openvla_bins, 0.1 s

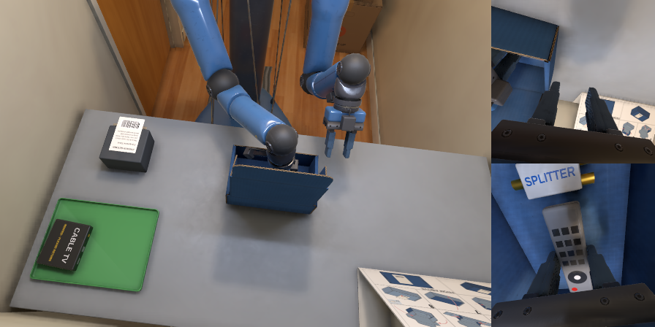R 103 56 939, 8 50 86, 12 -86 49, 42. L 254 -32 873, -5 90 43, 100 4 3, 40. Base. Camera 896, 5 -41 -91

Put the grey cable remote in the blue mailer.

128 128 128 128 128 128 146 128 128 128 128 128 128 109 128 128 128
